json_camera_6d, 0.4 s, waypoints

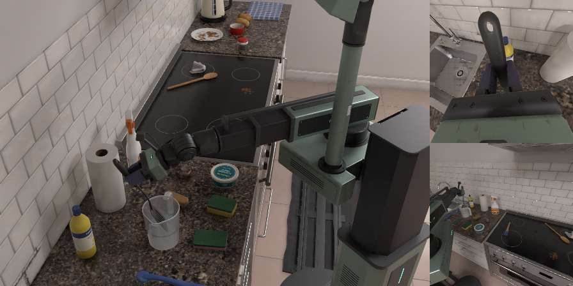R -250 101 1415, -87 48 6, -26 -57 78, 22. Base. Camera 1206, -1 -81 -59
{"arm": {"position": [-0.250, 0.101, 1.415], "rotation": [-0.411, -0.666, -0.622, -0.258, -0.570, 0.780], "gripper": 0.022}, "base": [0.000, 0.000, 0.000]}

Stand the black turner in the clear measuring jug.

{"arm": {"position": [-0.249, 0.136, 1.441], "rotation": [-0.394, -0.675, -0.624, -0.258, -0.570, 0.780], "gripper": 0.000}, "base": [0.000, 0.000, 0.000]}
